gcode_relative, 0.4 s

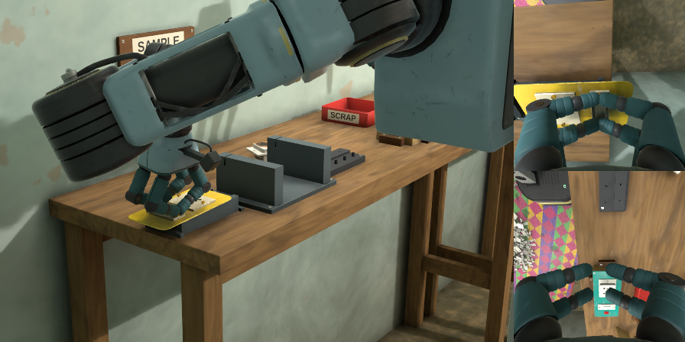R 394 -432 144, 0 0 -100, 100 0 0, 14, tips 19 -15 109, 19 15 109, -19 15 109, -19 -15 110. L 439 146 26, 12 -4 -99, 5 100 -4, 0, tips 19 6 108, 19 -6 109, -19 -5 108, -19 5 108. Base. Camera -313 898 434, 59 -75 -31, -79 -62 0

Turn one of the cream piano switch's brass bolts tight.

T1 G91 G1 X0.0 Y0.0 Z0.0 A0.0 B0.0 C0.0 S13.4
T2 G91 G1 X-10.8 Y-12.5 Z0.9 A4.4 B-2.6 C-50.3 S0.0
